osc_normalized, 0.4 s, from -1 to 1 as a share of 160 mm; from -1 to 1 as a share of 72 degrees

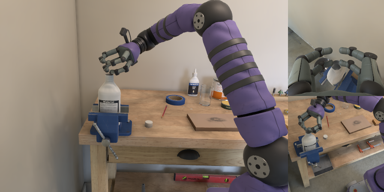R 483 -343 286, 68 60 -42, 66 -75 0, 14, tips 18 -15 131, 18 15 131, -18 15 131, -18 -15 131. Camera 374 420 459, -4 -94 -33, -100 2 5

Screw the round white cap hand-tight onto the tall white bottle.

[-0.100, -0.075, 0.047, -0.066, -0.001, 0.024, 0.44, 0.000, -0.069, 0.003, 0.000, 0.071, -0.002, 0.000, 0.070, -0.001, 0.000, -0.070, -0.001]
